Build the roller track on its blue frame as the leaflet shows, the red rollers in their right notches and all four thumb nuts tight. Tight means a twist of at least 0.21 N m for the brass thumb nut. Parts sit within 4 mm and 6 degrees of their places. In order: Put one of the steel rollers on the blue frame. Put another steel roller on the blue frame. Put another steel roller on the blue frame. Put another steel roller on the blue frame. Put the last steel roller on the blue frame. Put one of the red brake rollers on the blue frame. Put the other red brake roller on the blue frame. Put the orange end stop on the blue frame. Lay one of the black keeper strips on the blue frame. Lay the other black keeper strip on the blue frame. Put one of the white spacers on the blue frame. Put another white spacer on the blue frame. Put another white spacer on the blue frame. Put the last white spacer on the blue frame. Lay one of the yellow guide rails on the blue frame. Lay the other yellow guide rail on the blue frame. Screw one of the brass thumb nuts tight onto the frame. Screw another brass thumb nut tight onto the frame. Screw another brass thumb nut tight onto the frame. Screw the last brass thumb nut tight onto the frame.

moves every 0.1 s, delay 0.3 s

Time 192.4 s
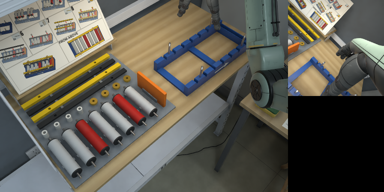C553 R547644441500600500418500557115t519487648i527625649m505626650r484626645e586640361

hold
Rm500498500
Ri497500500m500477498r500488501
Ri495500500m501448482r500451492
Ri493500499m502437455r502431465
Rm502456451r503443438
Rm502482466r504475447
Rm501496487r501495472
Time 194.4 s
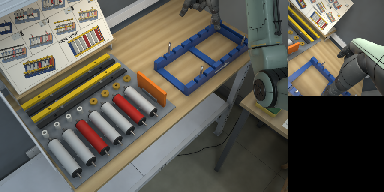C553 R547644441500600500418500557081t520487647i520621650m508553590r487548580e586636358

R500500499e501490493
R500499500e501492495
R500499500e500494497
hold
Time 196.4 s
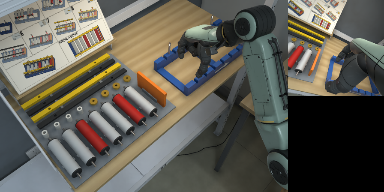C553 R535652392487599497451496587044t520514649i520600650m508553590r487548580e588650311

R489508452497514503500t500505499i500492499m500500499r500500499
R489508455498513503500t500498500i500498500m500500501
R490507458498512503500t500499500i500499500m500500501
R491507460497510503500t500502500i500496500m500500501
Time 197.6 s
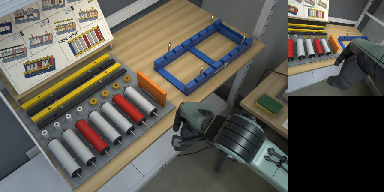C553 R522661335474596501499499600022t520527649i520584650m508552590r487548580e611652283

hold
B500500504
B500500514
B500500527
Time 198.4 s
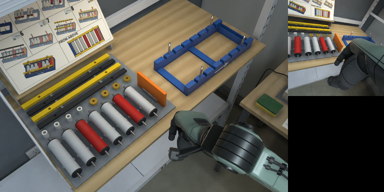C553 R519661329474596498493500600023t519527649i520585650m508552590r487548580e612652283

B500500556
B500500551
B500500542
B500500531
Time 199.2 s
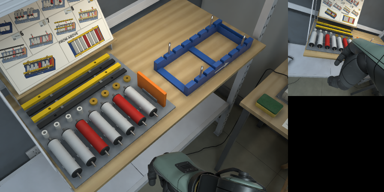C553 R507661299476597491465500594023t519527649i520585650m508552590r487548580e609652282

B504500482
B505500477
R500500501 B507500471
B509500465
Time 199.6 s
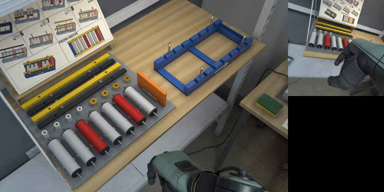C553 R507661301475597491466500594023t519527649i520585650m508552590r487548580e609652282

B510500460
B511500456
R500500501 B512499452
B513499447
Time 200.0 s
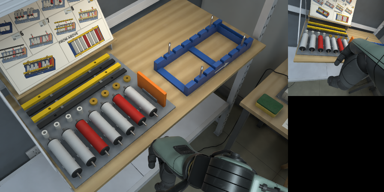C553 R507661312475596493475500597023t519527649i520585650m508552590r487548580e607652283

B514499444
B514499441
B515499437
B516499435
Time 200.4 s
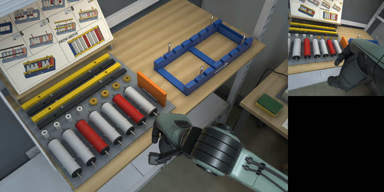C553 R509661331474597497491500600023t519527649i520585650m508552590r487548580e603652286

B517499434
B517499433
B517499431
B517499431
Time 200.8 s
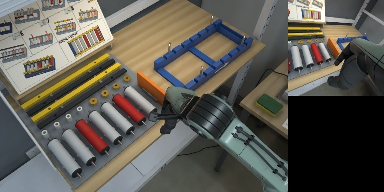C553 R515661352474597502510500599023t519527649i520585650m508552590r487548580e599652291

B517499432
B516499433
B516499434
B516499437
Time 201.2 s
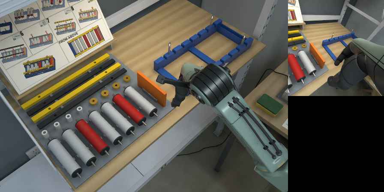C553 R526661375475597508531500595023t519527649i520585650m508552590r487548580e595652296

B515499439
B514499442
B513499446
B513499450
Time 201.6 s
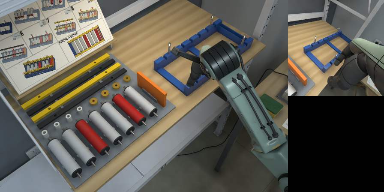C553 R541661393477597513549500587023t519527649i520585650m508552590r487548580e593652302

B512499454
B510499459
B509499464
B508499469
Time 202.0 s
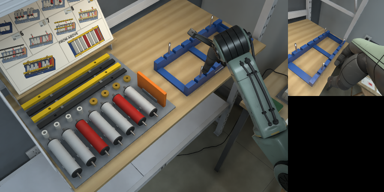C553 R556661405479596516563500578023t519527649i520585650m508552590r487548580e592652308

B506499475
B504499481
R499500499 B503499487
B502499493
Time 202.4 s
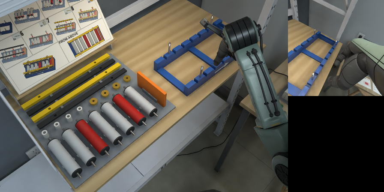C553 R567661412481597518571500571023t519527649i520585650m508552590r487548580e592652312

hold
hold
hold
R494491498
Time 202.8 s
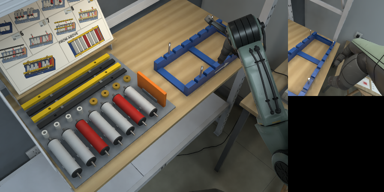C553 R570661414482597519573500568023t519527649i520585650m508552590r487548580e592652313

R486484497
R473493494501500501500
R462507492
R455515489501500501500
R453517488
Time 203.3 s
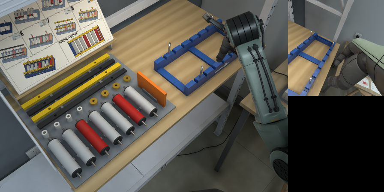C553 R567658413482596519573500568023t519527649i520585650m508552590r487548580e592652316

R452517489500499502500
R452517489500499502500
R452517489500499502500
R452517489501500502500
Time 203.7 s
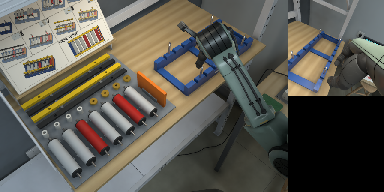C553 R549663408482596522574499568023t519527649i520585650m508552590r487548580e592653320

R453517489
R453517489500499502500
R452517489500499502500
R453518489500499502500
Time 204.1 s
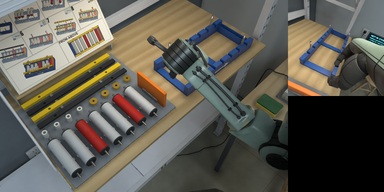C553 R527670404480595523574499568023t519527649i520585650m508552590r487548580e586653326

R459522491500499502500
R467527492500500502500
R481528495
R492525498
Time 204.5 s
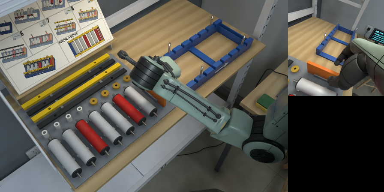C553 R507678399478594525573499568023t519527649i520585650m508552590r487548580e575652330

R498515500500499501500
hold
hold
hold
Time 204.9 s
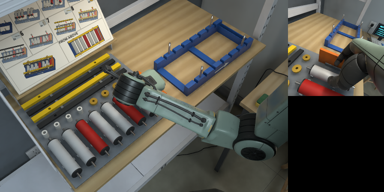C553 R497689396477594525574500568023t519527649i520585650m508552590r487548580e570652331

R500507500
R500514500
R500519500
R500520501
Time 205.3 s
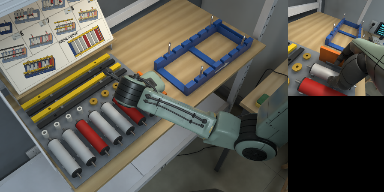C553 R497690396477594525573500568023t519527649i520585650m508552590r487548580e571652331

R500517501
R500513500
R500508500
hold
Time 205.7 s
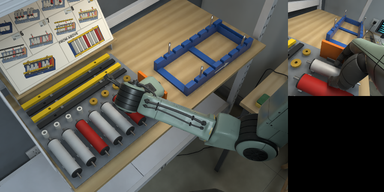C553 R496698396477594525573500568022t519527649i520585650m508552590r487548580e571652331

Rt498496501
R499504499t498495501
Rt498497500i500498500
Rt498498500i500495500
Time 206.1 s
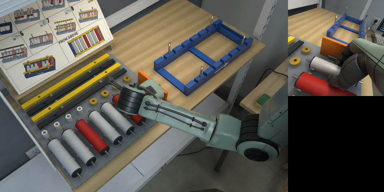C553 R497701397476594525573501568020t521530648i520585650m508552590r487548580e572652330

Rt498498500i500495500
Rt498502500i500497499
Rt499509498i501490497m500500497r500500498
Rt500516496i503483495m500499496r500500496
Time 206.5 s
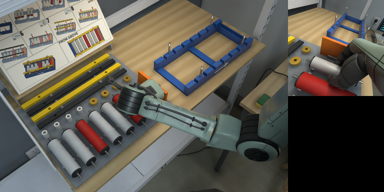C553 R497701397476594525573501568019t521530648i520584650m508552590r487548580e572652330

R500502500t500518495i503481495
R500493500m500500496r500500496
R500482500m500500496r500500497
R499469501m500500496r500500497
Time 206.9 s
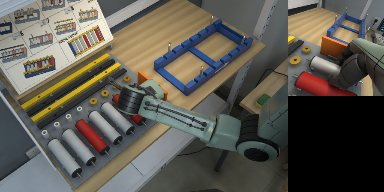C553 R496701396476594525573501568017t521532648i520582650m508552587r487548578e572652330

R502461501m500500496r500501497
R508456507
R516459515t502517496m500500496r500501497
R526471524500501500500
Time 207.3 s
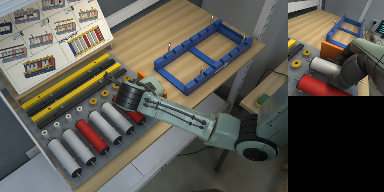C553 R496694397476594525573500568016t520532648i520582650m508552582r487548573e571652331

R534483531m500501498r500501497
R538490534
R538492534m500502499r499502498
R538493534501501500500
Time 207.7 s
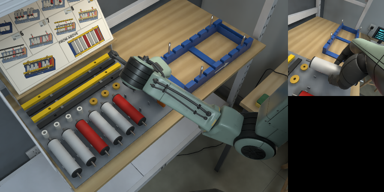C553 R503677403476594525573501568016t520532648i520582650m508552578r487550570e572652332

R538494534
R538496535501501500500
R535501533
R524518522501501500500
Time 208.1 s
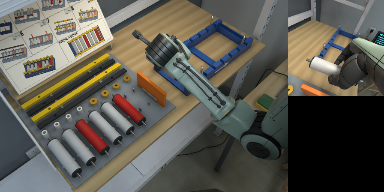C553 R520674418476594524574501568017t520532648i520582650m508554576r486552567e577652332

R512533511
R504535503
R501528500
R500516499
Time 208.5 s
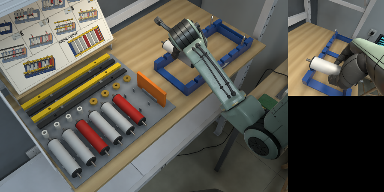C553 R534676431476594524574502567018t520532648i520582650m508554576r486552567e580653332

hold
hold
Rt503518495
R499501500
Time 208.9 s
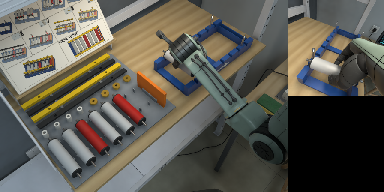C553 R535688432476594525574501567018t520532648i520582650m508554576r486552567e583653330

R499506499500502500500
R499511499501503500500
R500515499
R500516500
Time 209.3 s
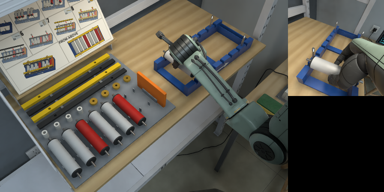C553 R535688432476594525574501567017t521532648i520582650m508554576r486552567e583653330

R500513500
R500510500
hold
hold
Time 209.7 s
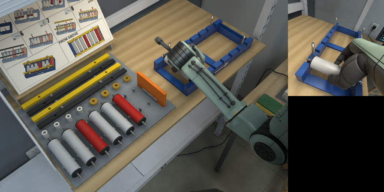C553 R535695432477594526576500565017t521532648i520582650m508554576r486552567e583653329

R500500500
hold
Rt502514497i502487497
Rt500505499i500495499
R500499500t500499500i500501500
hold
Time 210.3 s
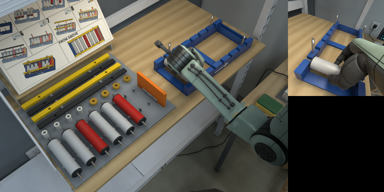C553 R535697432477594526576500565019t521531648i520583650m508554576r486552567e583653329

R500499500t500499500
R500498500i500501500
R500496500
R500488500
R499479498i500499500
R492473493t500498500m500499506r500498505
R484471485i499500500m500500507r501496508
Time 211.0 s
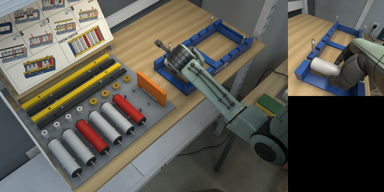C553 R535697432477594526576500565021t520529648i520585650m508554576r486552567e583653329

R473477476500499499500t499498500i500501500m500500507r501498509
R464486468m500499506r500499507
R460492464500499499500
R460496463m500499504r500500502
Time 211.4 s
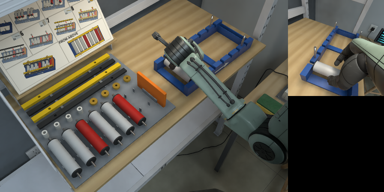C553 R531685429477593527576500565022t520528648i520584650m508553581r486549572e582653330

R460499463499499500500m500500503r500500501
R460501464499499500500
R459502464499499499500r500500501
R459503463
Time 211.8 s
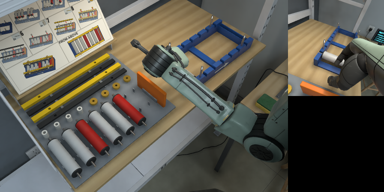C553 R515681414478594528575498566022t520527648i520586650m508552587r486548579e577652331

R460507464499499500500
R462512465500498500500
R464516467
R467517470499499500500
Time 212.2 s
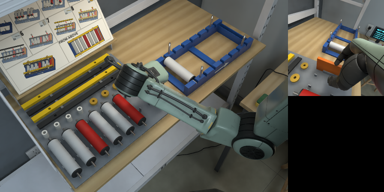C553 R497681398479594528575497566022t520527648i520586650m508552589r486549580e568651331

R473515475499499499500
R480512481
R489507489
hold
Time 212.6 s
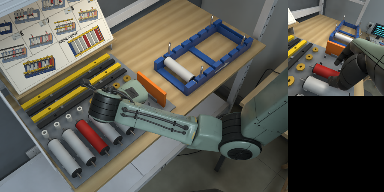C553 R482687383479594528574496567022t520527648i520586650m508552589r486549580e558649330

R500500500
hold
hold
hold
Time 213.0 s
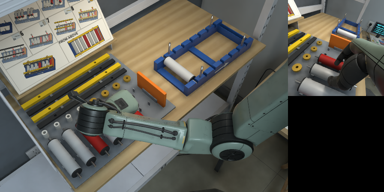C553 R476691378480594528573496568023t520527648i520586650m508552589r486549580e553647329

R500507500
R500515500
R501521500
R500522500
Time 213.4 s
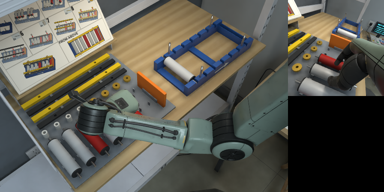C553 R476691378479594527573496568023t520527648i520586650m508552589r486549580e553647329

R500519500
R500515500
R500512500t499496501
Rt498494501i499503500
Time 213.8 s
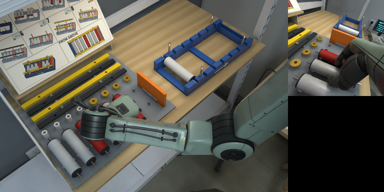C553 R476699378480594528573496568021t520528648i520585650m508552589r486549580e553647329

Rt497493501
Rt497492501i498503501
Rt498498501i499501501
Rt499507499i500493499m500500498r500500498
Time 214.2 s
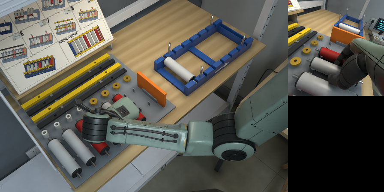C553 R476700378478594528573497568017t521531648i521583650m508552589r486549580e553647329

Rt500514497i502486497m500499496r500500496
Rt500517495i502483495
R501508501t500516496m500500496r500500496
R501499501m500500496r500500497
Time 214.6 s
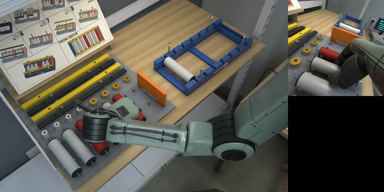C553 R476701378478594528573497568016t521532648i520583650m508552588r486549579e553647329

R501488501i502484496m500500496r500500497
R502472502m500500496r500501497
R505461504500500501500
R517464513499500501500t502517495m500500496r500501497
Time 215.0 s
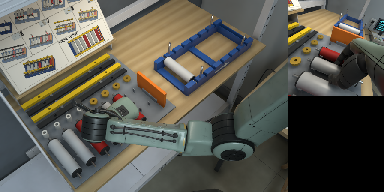C553 R476700378479594527573496568016t520532648i520583649m508552583r486549574e553648329

R528471525499500501500
R534478531m500501498r500501497
R535481533500501501500
R536484534500501502500m500502499r500501498
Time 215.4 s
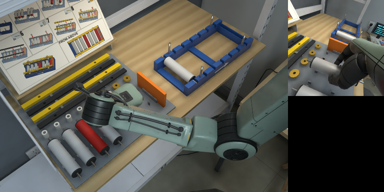C553 R481685382478594526573498568016t520532648i520583650m508552578r486550570e556648330

R537487534500501501500
R539490533500501501500
R538492534
R538493535500501501500
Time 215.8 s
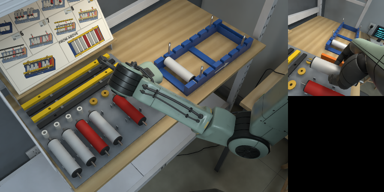C553 R496677397476594524573501568017t520532648i520583650m508553576r486551567e566651332

R538493535
R538493535500501501500
R538493534
R539495535500501501500
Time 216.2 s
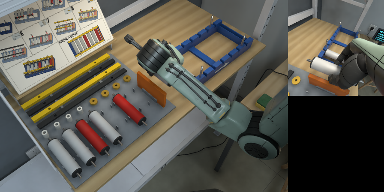C553 R513674412474594523574504567017t520532648i520583650m508554576r486551567e575652332

R538497535
R538501535
R535508533500501501500
R526521524
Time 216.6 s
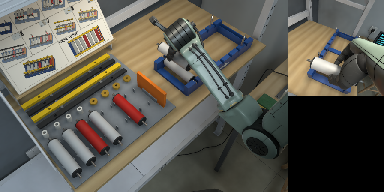C553 R530672428473594522574506567017t520532648i520583650m508554576r486551567e579652333

R516532515
R507534506
R501528501
R499516499
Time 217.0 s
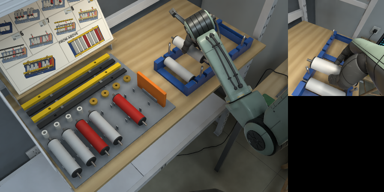C553 R544678440472594521574508566017t520532648i520583650m508554576r486551567e581652335

hold
hold
hold
hold
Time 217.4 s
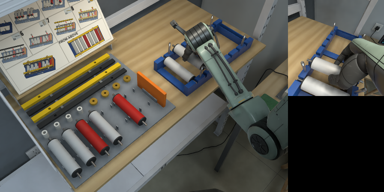C553 R545688441472593522575507566017t520532648i520583650m508554576r486551567e582653332

R499506500500501500500
R499513499
R500516499
R500516500
R501514500
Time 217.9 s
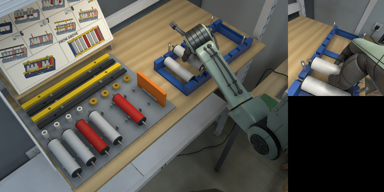C553 R544690441472593522575507566017t520532648i520583650m508554576r486551567e582653332

R501510499
R500506499
hold
hold
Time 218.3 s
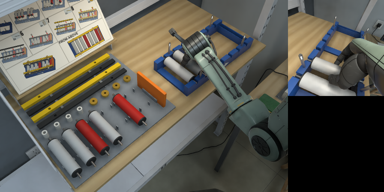C553 R544697441472593522575507566017t520533648i520583650m508554576r486551567e583653331

Rt501508498i501492498
R500501500t499500500i500499500
R500500500500501500500t500499500i500501500
Rt500499500
R499500500t500499500
